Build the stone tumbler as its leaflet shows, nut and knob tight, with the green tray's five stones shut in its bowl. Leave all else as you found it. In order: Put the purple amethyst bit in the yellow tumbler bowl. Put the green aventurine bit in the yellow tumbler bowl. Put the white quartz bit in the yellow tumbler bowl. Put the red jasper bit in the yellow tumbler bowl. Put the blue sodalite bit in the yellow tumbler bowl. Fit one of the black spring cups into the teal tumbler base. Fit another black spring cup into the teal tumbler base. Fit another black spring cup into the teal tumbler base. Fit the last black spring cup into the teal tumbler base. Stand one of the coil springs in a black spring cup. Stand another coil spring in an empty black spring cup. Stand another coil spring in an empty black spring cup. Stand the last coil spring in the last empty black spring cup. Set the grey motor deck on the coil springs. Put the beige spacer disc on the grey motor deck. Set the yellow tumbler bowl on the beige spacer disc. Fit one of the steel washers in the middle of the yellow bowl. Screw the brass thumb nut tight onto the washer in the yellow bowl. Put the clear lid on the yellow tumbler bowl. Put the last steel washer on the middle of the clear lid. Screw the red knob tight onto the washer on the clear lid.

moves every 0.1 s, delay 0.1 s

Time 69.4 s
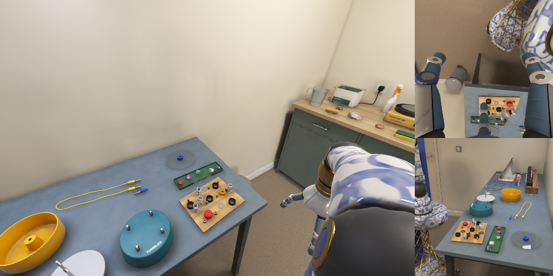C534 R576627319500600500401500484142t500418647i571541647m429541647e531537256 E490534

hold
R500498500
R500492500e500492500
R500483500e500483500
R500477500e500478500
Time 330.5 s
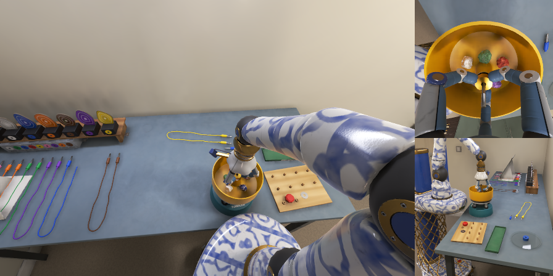C553 R526644315499600500577500564024t500480632i519506632m486514631e543529254 E519552

R500502500499548500500
R501502499499546500500i470495478m518479480
R501502499500530500500
R501502500500512500500
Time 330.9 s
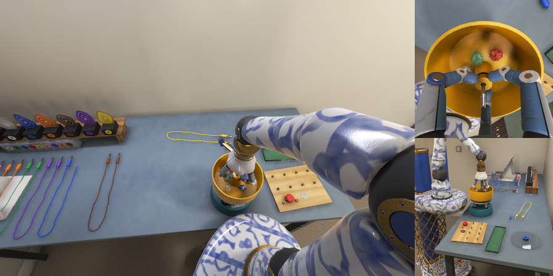C553 R526644315500600500599500512024t500480632i519505632m486514631e543529254 E519552

hold
Rt500518487i470496478m517477480
Rt500514491i475494483m516483485
Rt500505497i491498496m506493496
Rt500499500i500500501m500500501
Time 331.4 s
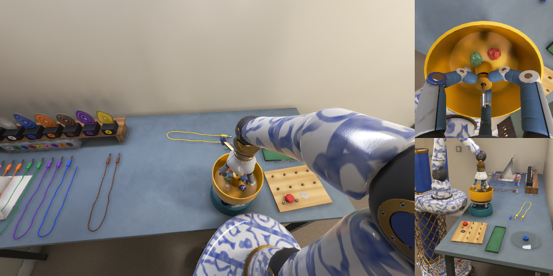C553 R526644315500600500599500511024t500479632i519505632m486515631e543529254 E519552

Rt500499500i501501500m499501500
R500502500500502500500t500498500i501502500m498501500
Rt500498500i502502500m497501500
Rt500495500i505504500m494502500
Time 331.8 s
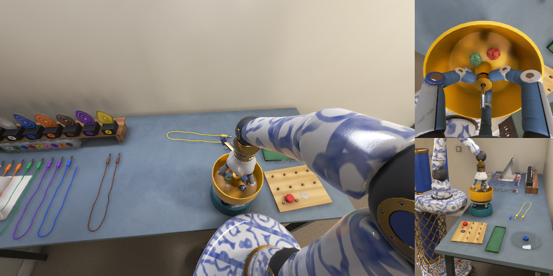C553 R526645315500600500600500509029t500477632i521506632m485516631e543529254 E519552

Rt500495500i504506500m493500500
Rt500497501i502506501m494498501
hold
R500498500i499502500m498498501
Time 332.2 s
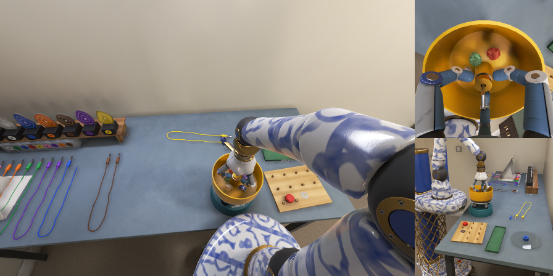C553 R526645315500600500600500508038t500473633i524512633m478515632e543529254 E519552

R500492500
R500484499
R501473499
R501466499
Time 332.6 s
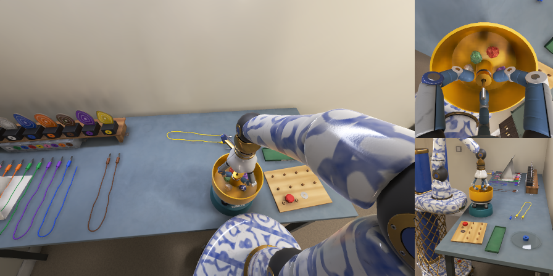C553 R526638315499600500600501508038t500473633i523513632m477514633e543529249 E519552

R500470500
R500479500
R500489500
hold
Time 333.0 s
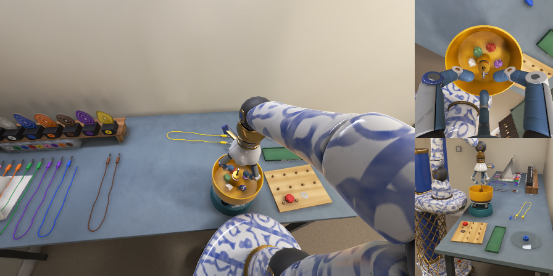C553 R527628315499600500600501508038t500473633i523513632m477514633e543529243 E519552

hold
hold
R503492504500499500500
R507486510501498499500t500498499i502502500m498501500
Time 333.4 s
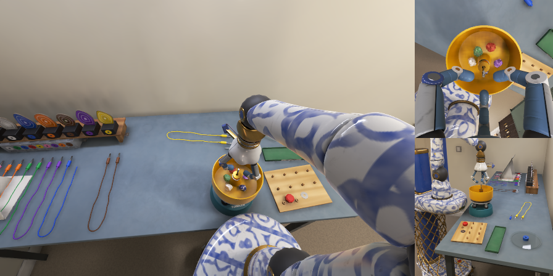C553 R527627315499600500600500509038t500473633i523513632m477514633e543529243 E519552

R517491523502498499500i503502500m497501500
R526501535502497499500t500498500
R531508543
R531511544501498500500
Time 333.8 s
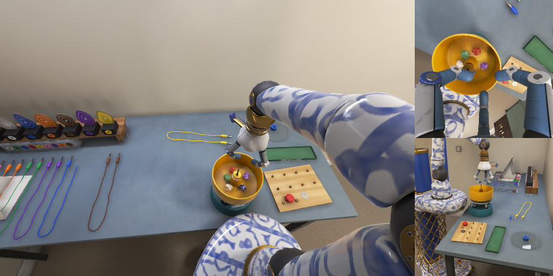C553 R536626328500600502599499513043t500471633i526515632m474515633e544529253 E519552

R531513543502498500500
R531514543503498499500
R532515543502498499500
R531516543502498499500
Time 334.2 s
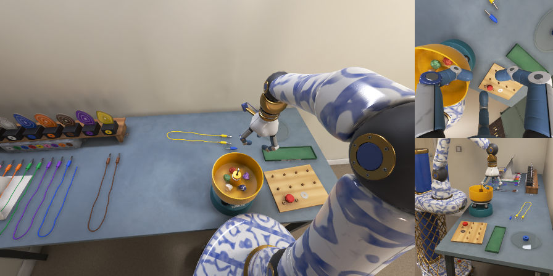C553 R550632346501600503599499515044t500470633i526515632m474515633e547533271 E519552

R531518543
R530518542502499500500
R530518542503498500500
R530518543
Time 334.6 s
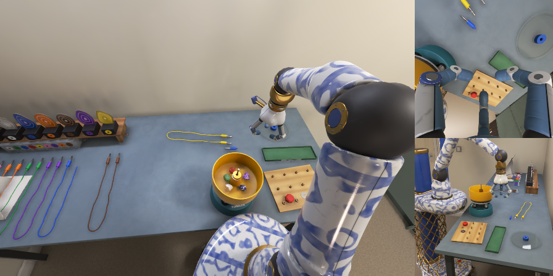C553 R562640364501600505598498518044t500470633i526515632m474515633e553542288 E519552

R530519542502499499500
R530520542502499499500
R530521541503498499500
R530521541
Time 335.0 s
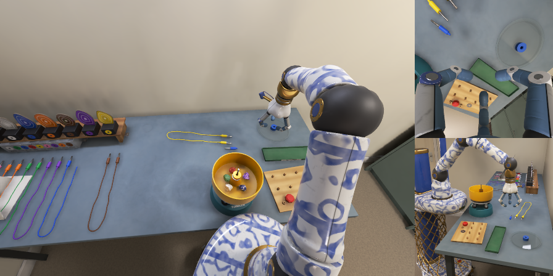C553 R575648382502600506598497520044t500470633i526515632m474515633e559555303 E519552

R529522541502498499500
R529524541503498499500
R527525539503498499500
R526525536503498499500
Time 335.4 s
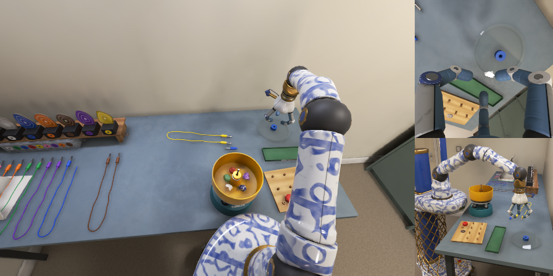C553 R587658398503600508597496523044t500470633i526515632m474515633e566576316 E519552

R519522526503498499500
R511517516503498500500
R504509507
R501504503
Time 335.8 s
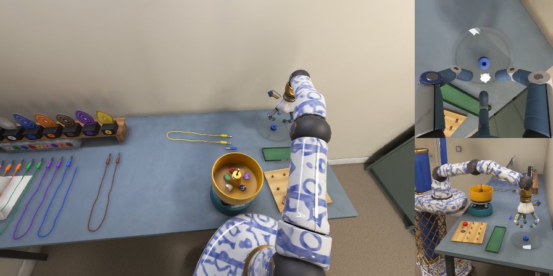C553 R593665406502599511597495525044t500470633i526515632m474515633e569592322 E519552

hold
hold
hold
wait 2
R500508501
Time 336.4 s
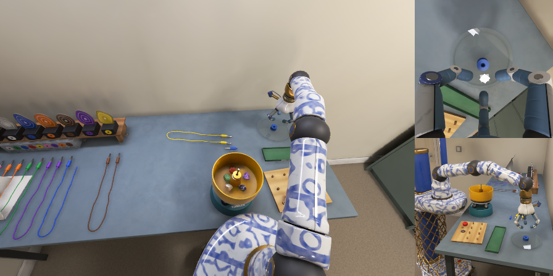C553 R593665406503599511597495525044t500470633i526515632m474515633e569592322 E519552

R501518502501500499500
R501530504
R501535505
R501531504501500500500
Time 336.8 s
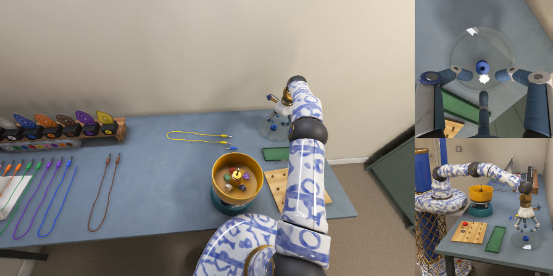C553 R593675407503599512597494525044t500470633i526515632m474515633e569599323 E519552

R500523502
R500515500
R500511500
R500506500
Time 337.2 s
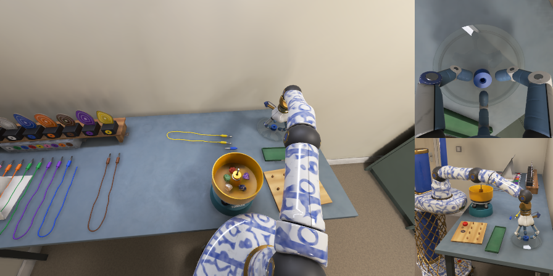C553 R593684408503599513597493525044t500470633i526515632m474515633e569603324 E519552

R500502500
hold
Rt500507500i496498500m504498500
hold
Ri496498500m504498500
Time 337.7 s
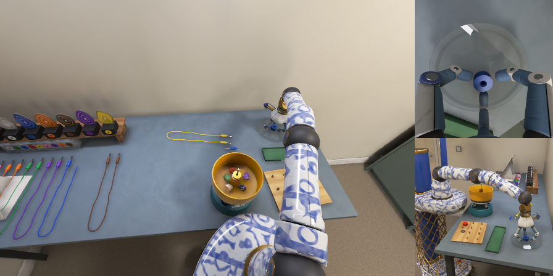C553 R593685408503599513597493525040t500473633i525514632m475514633e569603324 E519552

Rt500499500i496498500m504498500
Ri496498500m504497500
Ri496498500m504497500
Ri496497500m505497500
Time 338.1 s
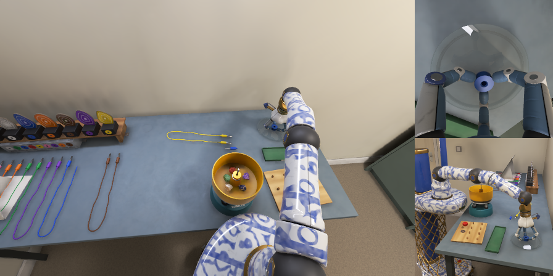C553 R593685408503599513597493525032t500475633i520512632m480512633e569603324 E519552

Rt500501499i499499499m502499499
Rt500504498i496498497m505498497
Rt500507497i492496495m508496494
Ri491496495m509496494
hold
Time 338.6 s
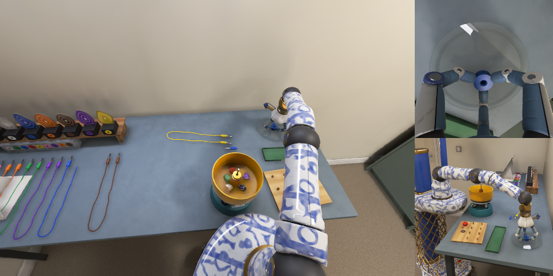C553 R593685408503599513597493525028t500477632i519511632m481510632e569604324 E519552

hold
Rt500505497
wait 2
R500490500
R499478499500499500500
R497464495500497500500
R494455491500496500500
